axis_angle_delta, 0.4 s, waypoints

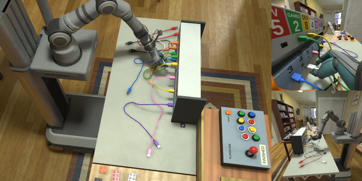R 554 64 90, 75 1 -66, 2 -100 0, 3, tips 14 29 104, 13 52 105, 6 38 52. Base. Camera 491 -824 1262, -6 51 -86, 99 12 0

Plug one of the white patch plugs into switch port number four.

position: 0.5 -0.1 0.0; rotation: 0.40 -0.61 0.68 0.3; gripper: 0.0; thumb: 0.1 1.0 -0.3; index: 0.2 -1.2 -0.4; middle: 0.0 0.0 0.0
base: 0.0 0.0 0.0
